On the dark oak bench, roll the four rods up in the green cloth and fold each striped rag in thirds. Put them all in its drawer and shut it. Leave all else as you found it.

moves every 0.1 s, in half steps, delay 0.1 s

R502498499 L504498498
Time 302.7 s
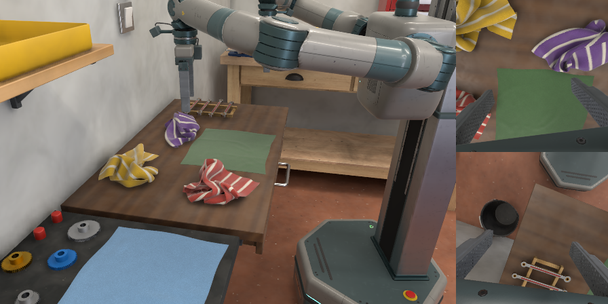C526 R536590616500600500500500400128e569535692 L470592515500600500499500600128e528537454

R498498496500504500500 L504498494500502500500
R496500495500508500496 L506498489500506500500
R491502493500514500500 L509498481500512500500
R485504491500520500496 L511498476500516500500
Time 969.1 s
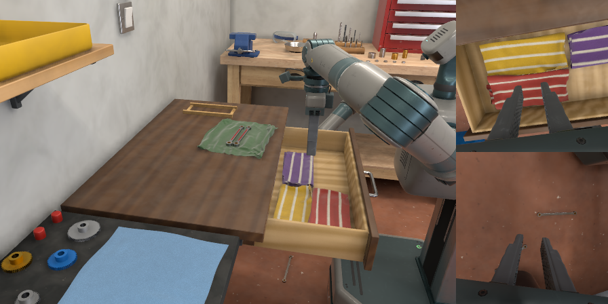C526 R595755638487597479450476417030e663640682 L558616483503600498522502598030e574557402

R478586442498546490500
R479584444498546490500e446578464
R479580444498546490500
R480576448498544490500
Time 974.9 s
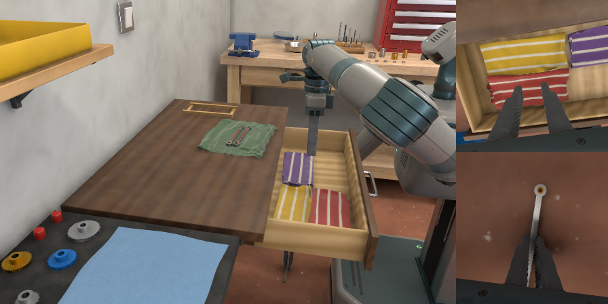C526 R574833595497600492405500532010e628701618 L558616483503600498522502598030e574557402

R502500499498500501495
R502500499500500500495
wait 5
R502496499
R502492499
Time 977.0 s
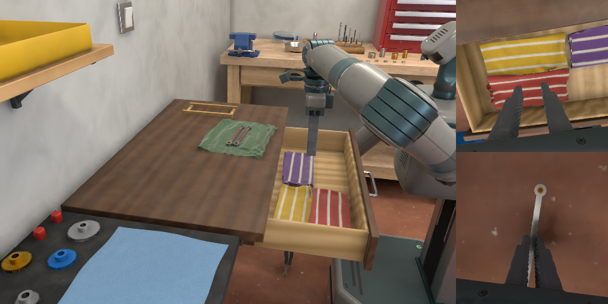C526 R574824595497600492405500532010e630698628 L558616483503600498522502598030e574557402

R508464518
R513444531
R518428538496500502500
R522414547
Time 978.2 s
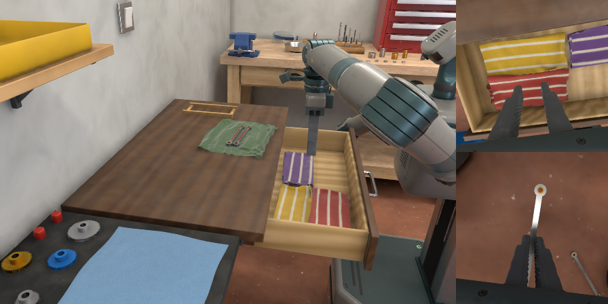C526 R583782616496599489405500532010e647673663 L558616483503600498522502598030e574557402

R516396537501500502500
R516394539
R518392538501500502500
R516390539502500504500
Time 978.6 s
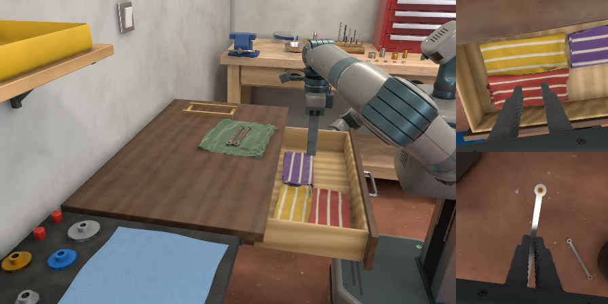C526 R586765622495599489405499532010e652661672 L558616483503600497522502598030e574556402

R517390536502500504500
R517390536502500504500
R515388535502500504500
R517388534502500504500
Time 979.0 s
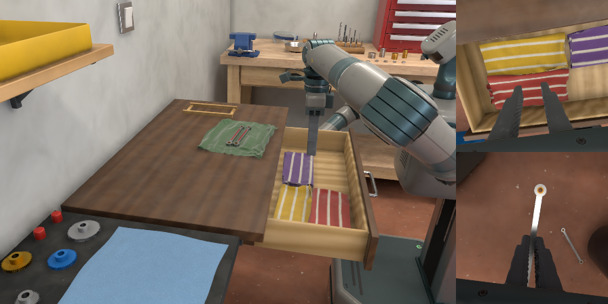C526 R588747628492599490405496532010e659649678 L558616483503600497522502598030e574556402

R516386532502500506500
R515386531502500506500
R514386529502500506500
R512384528502500506500
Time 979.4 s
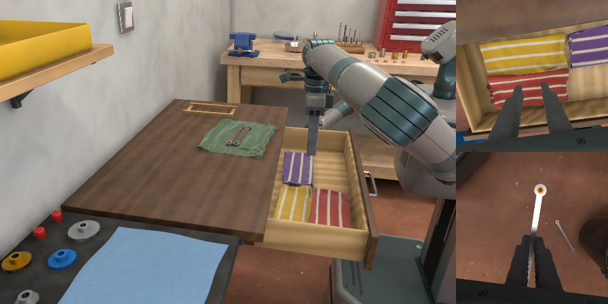C526 R590731633490599492406493532010e664639682 L558616483503600497522502598030e574556402

R511384526502500506500
R512386523502500506500
R510386520502500506500
R509386516503500507500
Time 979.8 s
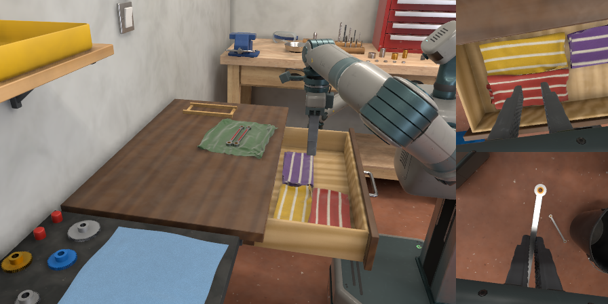C526 R592709638486599493406489532010e673625685 L558616483503600497522502598030e574556402

R507388512
R506388508502502506500
R502388506502502506500
R501386502503500507500
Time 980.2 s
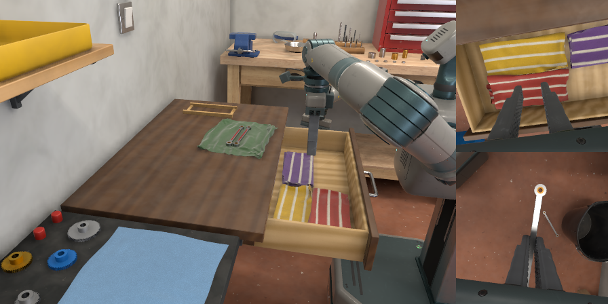C526 R593691640482598495407485533010e678617686 L558616483503600497522502598030e574556402

R500384500503500507500
R497378499503500507500
R493372499503500507500
R488366498503500507500
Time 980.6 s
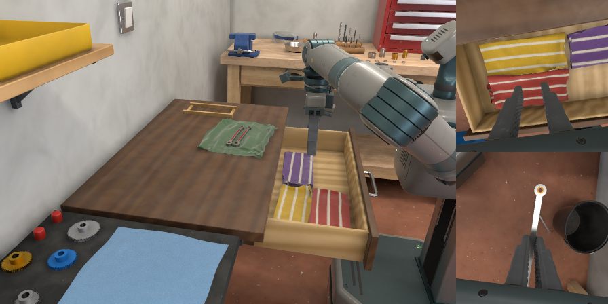C526 R593674640478598496408481533010e680614686 L558616483503600497522502598030e574556402

R486362497503500507500
R483362496504500509500
R481362497504500509500e442494502 Le499500503
R481366495504500509500
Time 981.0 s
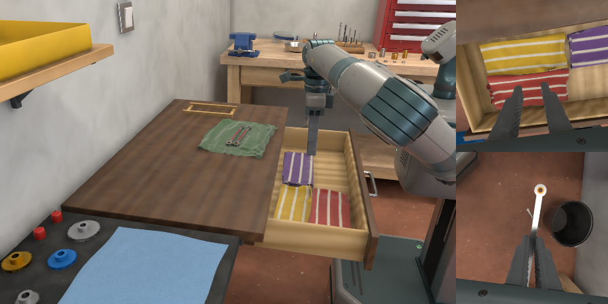C526 R590651639474596498409476532010e676613686 L558616483503600497522502598030e574556402

R478372494504502509500
R477382492503500507500
R475392493501500508500e424478495 Le498502501
R474406494503500507500e437470494
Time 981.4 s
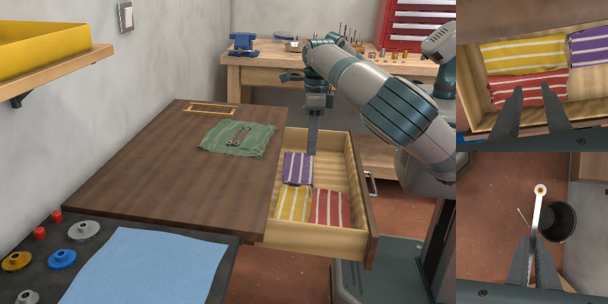C526 R586629639468595500410470532010e661610686 L558616483503600497522502598030e574556402

R474420494e450464495
R473438492502502506500e460460493
R475456493e472468495
R482474494e483478496
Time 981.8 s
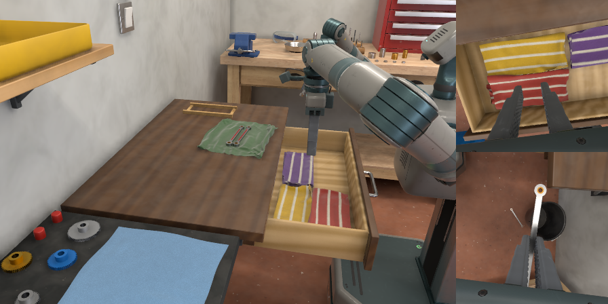C526 R581618638466594501411467532010e654604685 L558616483503600497522502598030e574557402

hold
hold
R501496497
hold
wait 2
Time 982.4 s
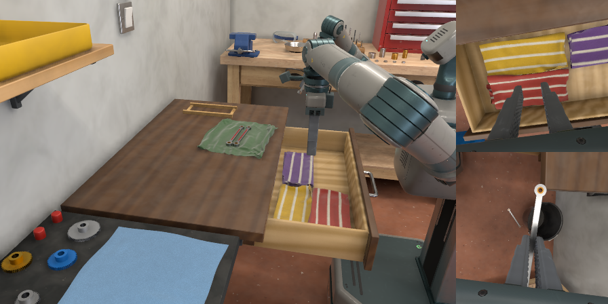C526 R580616637465594501411467533010e653603684 L558616483503600497522502598030e574557402

hold
R503498497
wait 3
R492496490e490492498
R480494483e481482495
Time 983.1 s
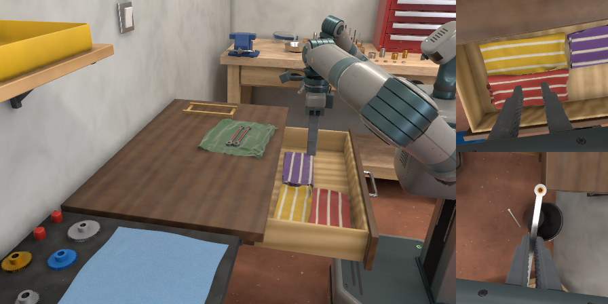C526 R580616637465594501411467533010e653603684 L558616483503600497522502598030e574557402

R466494471499498498500e464476491
R459494459e451470486
R452496447498500496500e436468481
R447494436498500496500e429458476
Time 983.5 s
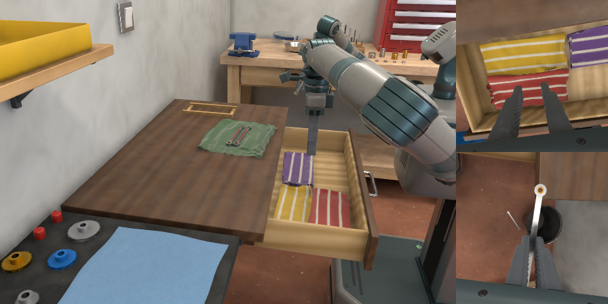C526 R574616632466594500411468532010e648599683 L558616483503600497522502598030e574557402

R442494424498500496500e415460468
R437494416498500494500e410454462
R433496409498500494500e404450453
R431496403500498494500e397454446
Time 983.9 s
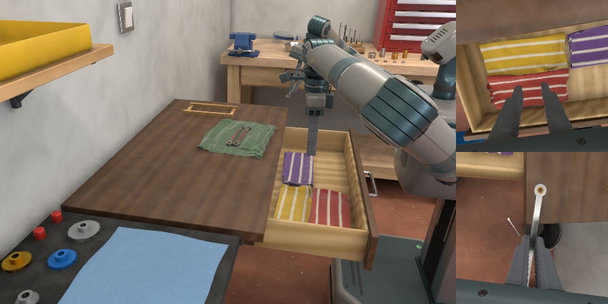C526 R564616620470595499410472533010e635592678 L558616483503600497522502598030e574557402

R428496396498498494500e391462437
R426496392497498493500e394456429
R425496388497500493500e400450423
R424496387497500493500e398454413
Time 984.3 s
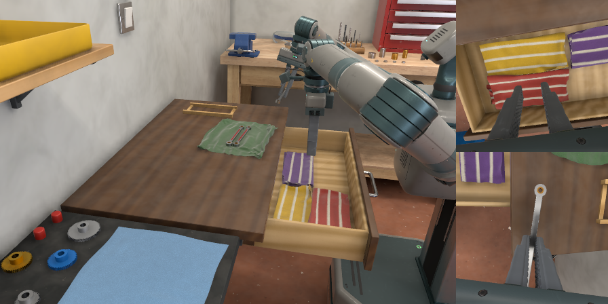C526 R550615601475597498408477532010e613582665 L558616483503600497522502598030e574556402

R426496386497500493500e398466408
R425496384496500491500e401476403
R426498386496500491500
R427496388497500493500
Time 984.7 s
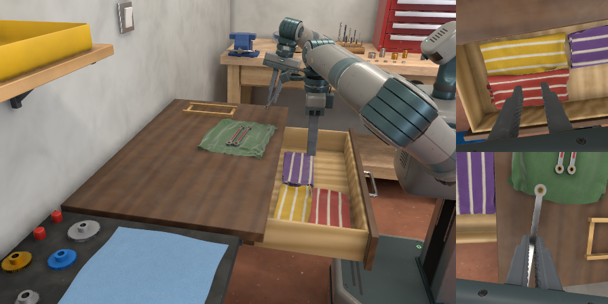C526 R539615584481598497407483533010e601578654 L558616483503600497522502598030e574556402

R429496393497498493500
R431496397497498493500
R434498404497498493500
R438498409497500493500
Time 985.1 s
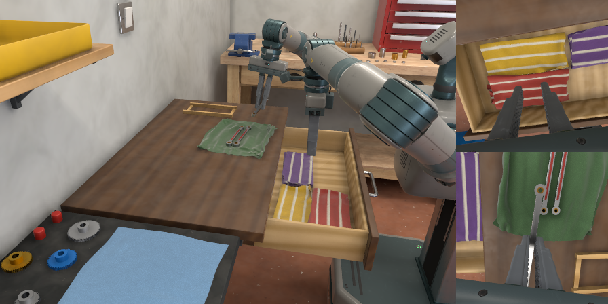C526 R526615564487599495406489532010e584575631 L558616483503600498522502598030e574557402

R444498417498500494500
R447498427498500494500
R454498437498500494500
R459498448498500494500
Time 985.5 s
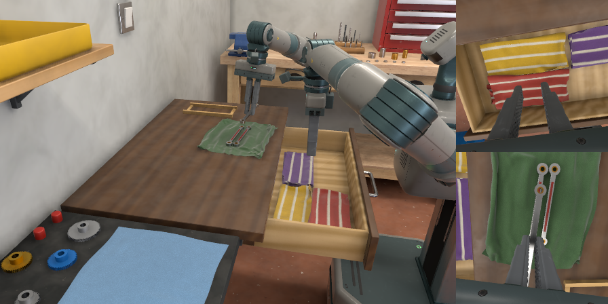C526 R516615551492599494406494532010e576575615 L558616482503600498522502598030e574557402

R464504456498500496500
R468512466498500496500
R472524470498500496500
R474532474498500496500
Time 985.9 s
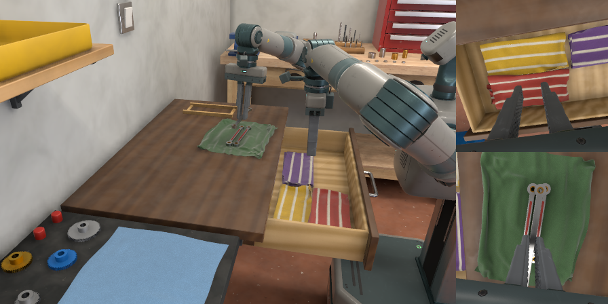C526 R510617544495600493405498532010e572576605 L558616482503600498522502598030e574557402

R480534478498500496500
R484530483
R492518490499500498500
hold
